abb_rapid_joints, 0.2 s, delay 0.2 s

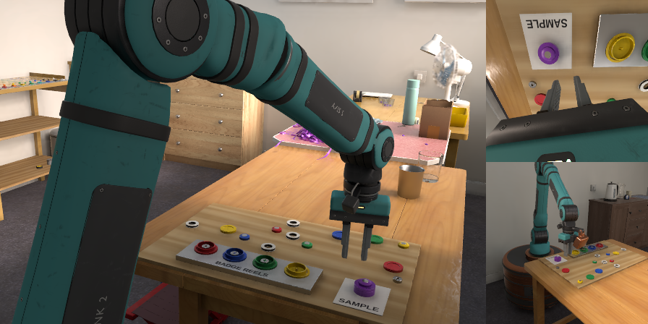R joints 29 12 106 0 62 -29, 656 -328 65, 0 0 -100, 0 100 0, 27. Camera -244 -292 508, 94 21 -29, 22 -97 3
MoveAbsJ [28.9,12.4,105.7,0.2,61.7,-28.9], vmax, fine, tool0;
g_MoveTo 26.6;

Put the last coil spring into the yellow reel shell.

MoveAbsJ [34.3,17.6,100.9,-0.1,61.2,-34.1], vmax, fine, tool0;
